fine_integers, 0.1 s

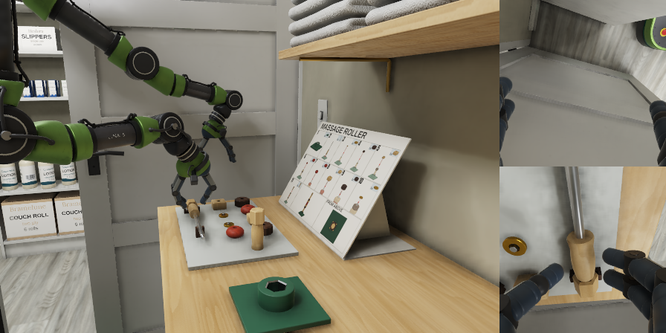R 444 -69 68, 6 30 -95, -98 22 0, 37, tips 0 -27 145, 12 27 146, -12 27 146. L 636 242 108, 0 0 -100, -100 0 0, 126, tips 0 75 145, 12 -74 147, -12 -74 147. Base. Camera 141 -995 378, 45 87 -22, 89 -46 -1
44445,-6885,6752,-18036,22522,2892,3683,0,-2690,14463,1152,2703,14633,-1152,2703,14634,63630,24154,10763,22184,-22221,-24,12610,0,7519,14542,1152,-7410,14652,-1151,-7410,14652,0,0,0

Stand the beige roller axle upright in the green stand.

44695,-6052,4218,-18014,22497,2877,4067,0,-3016,14513,1151,2749,14617,-1152,2749,14617,63658,24156,10758,22189,-22225,-12,12610,0,7519,14542,1151,-7410,14652,-1152,-7410,14652,4,8,5
